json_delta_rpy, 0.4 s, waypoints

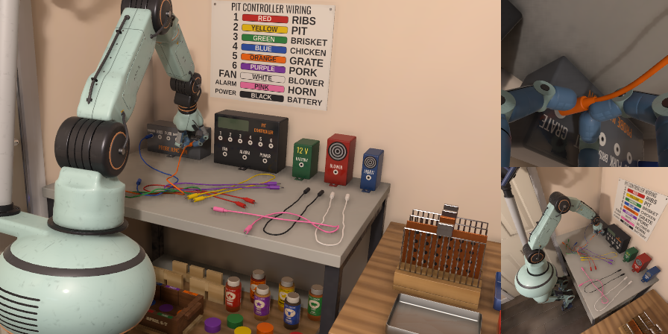R 598 147 57, 40 18 -90, -40 92 1, 8, tips 0 -16 137, 8 8 130, -4 8 131. Base. Camera -883 -749 529, 87 39 -30, 42 -91 4

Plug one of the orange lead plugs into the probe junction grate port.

{"arm": {"position": {"x": 15.7, "y": 1.8, "z": 3.5}, "rotation": {"roll": 0.0, "pitch": -1.0, "yaw": 0.3}, "grip": 0.01, "thumb": {"thumb_x": 0.0, "thumb_y": 15.1, "thumb_z": -11.7}, "index": {"index_x": -11.2, "index_y": -10.0, "index_z": -8.9}, "middle": {"middle_x": 7.7, "middle_y": -9.7, "middle_z": -9.3}}, "base": {"forward": -0.1, "left": 0.5, "turn_left": 0.0}}
